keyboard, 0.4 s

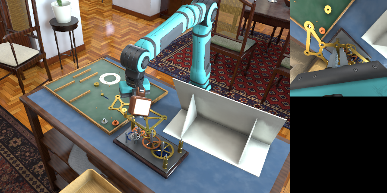R -22 667 791, -1 100 1, 96 1 27, 9. Base. Camera 820, 2 61 79, 100 -3 0

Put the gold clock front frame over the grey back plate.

> d46 f13 s42 x8
